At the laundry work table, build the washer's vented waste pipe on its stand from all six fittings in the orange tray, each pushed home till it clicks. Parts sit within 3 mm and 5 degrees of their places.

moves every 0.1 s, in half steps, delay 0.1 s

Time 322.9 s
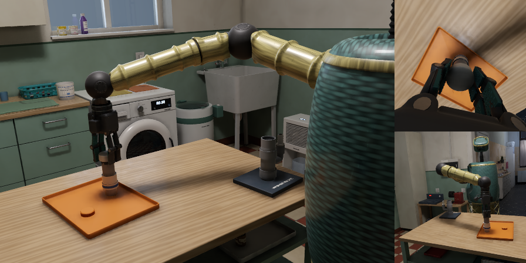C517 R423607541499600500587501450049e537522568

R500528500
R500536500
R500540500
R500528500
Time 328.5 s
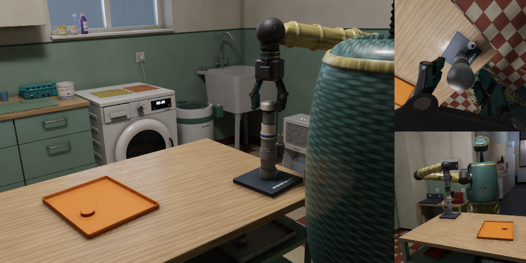C517 R555572551498600500587501451074e668537586

R500504498493500503500
R500510498482500506500
R500516500474500512500
R500520500469500517500
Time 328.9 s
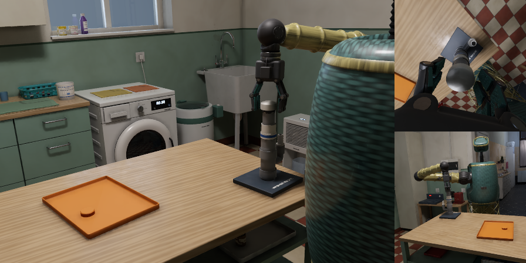C517 R555575551493599489587500451074e672542585

R500520498465500518500
R499522498462500520500
R499522498460502521500
R500522498460502523500
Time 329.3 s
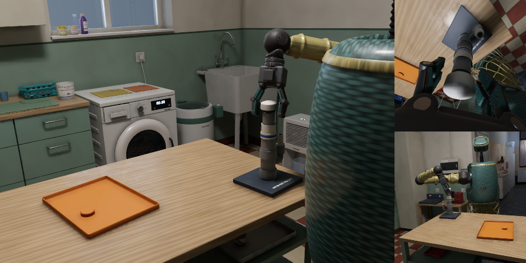C517 R555579550479590462587500451074e683555580

R500522500460500523500
R498522500462500522500
R498520500464500520500
R500518498467500519500
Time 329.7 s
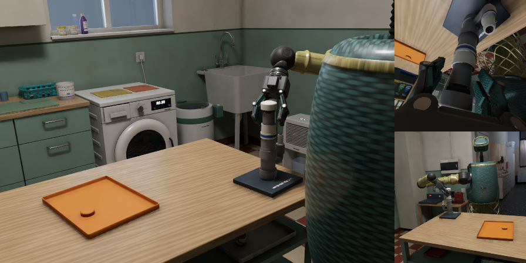C517 R555584550465571439587500451074e691566573

R500514498472500516500
R498510500479500511500
R498506500488500505500
hold
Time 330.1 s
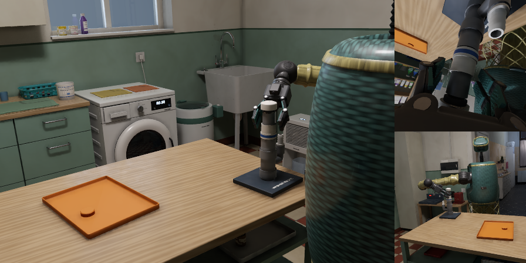C517 R555587550460557428587500451074e694571570

hold
hold
R499502494500500502488
R500502490500500502460e507498496
R500502492500500500460
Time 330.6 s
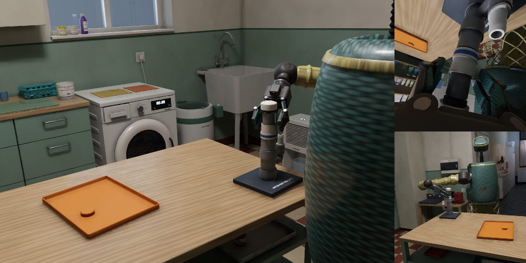C517 R555587550459556428587500451068e695571570

R499500496500500500460
R499502496500500500490
R501502496500500500490
R499510496500500500490
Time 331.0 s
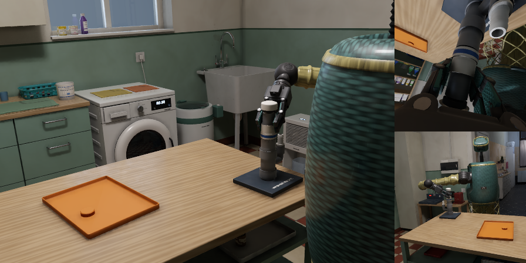C517 R555587549459556428587501451046e695570570

R499518496
R499528496
R499536498
R499542496
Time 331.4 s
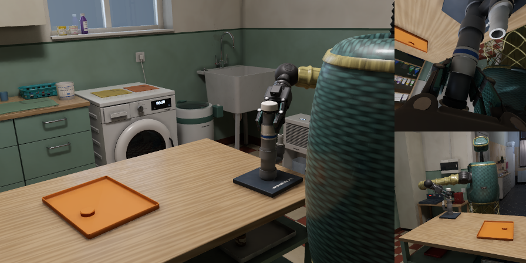C517 R555588549458556428587501450046e695570570

R499548496
R499504506500500500500
hold
hold
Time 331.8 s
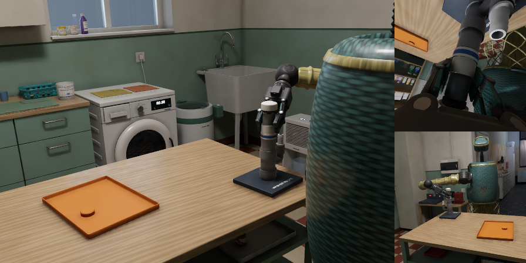C517 R555588550458555427587500450046e695571570

hold
hold
R499502504
R500502502
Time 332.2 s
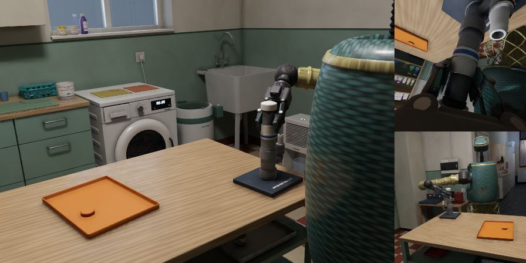C517 R555588550458555428587501450046e695571570

R498500500
hold
R500498500
hold
hold
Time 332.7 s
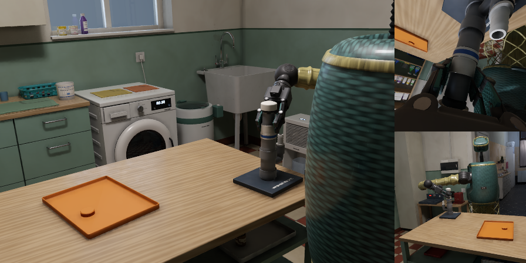C517 R555588549458555428587501450046e695571570

hold
R500496500502500500530
hold
R500498500
hold
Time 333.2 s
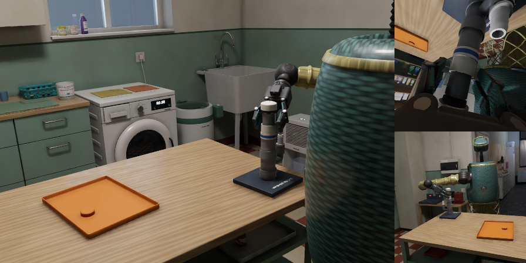C517 R555587550458555428587501450076e695571570

R500500500500500500508
R504492507
R510480519
R520462536
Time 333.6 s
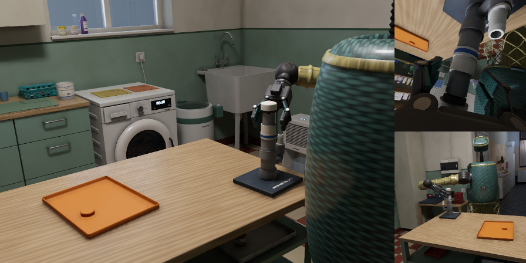C517 R556585552458555428587501450084e696571569

R531446553
R538434566
R541426571
R539428571
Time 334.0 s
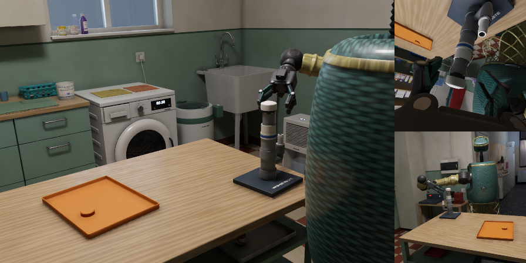C517 R564572566458555428587501450084e696573568

R536432564
R527448550
R519464533
R508480516
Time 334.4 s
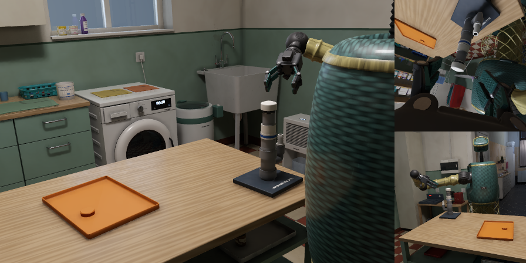C517 R571561577458555428587501450084e695572570

hold
hold
hold
hold
hold
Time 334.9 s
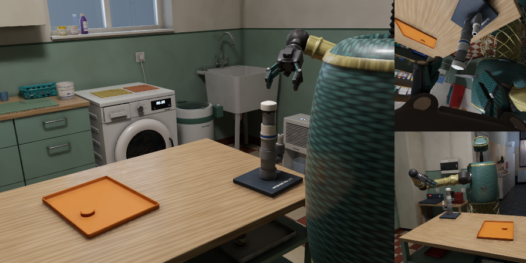C517 R571560578458555428587501450084e695571570

hold
R499498496
hold
hold
hold
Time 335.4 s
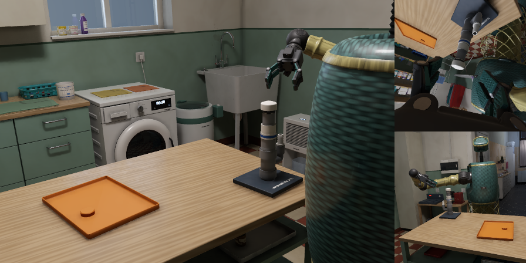C517 R571559577458555428587501450084e695571570

hold
hold
hold
hold
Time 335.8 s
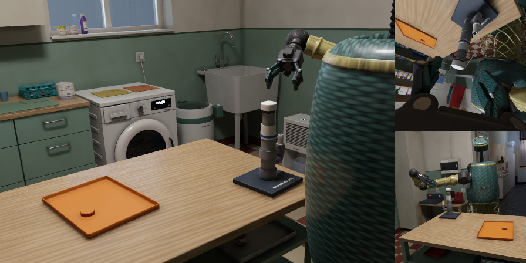C517 R571560577458555428587501450084e695571570

hold
hold
hold
hold
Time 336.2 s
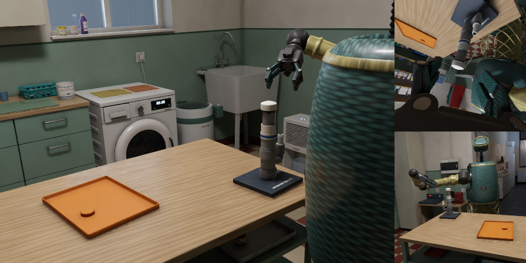C517 R571560577458555428587501450084e695571570

hold
hold
hold
hold
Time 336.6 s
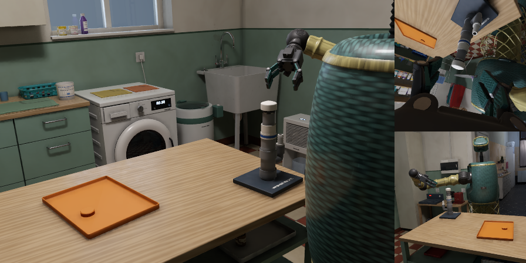C517 R571560577458555428587501450084e695571570

done
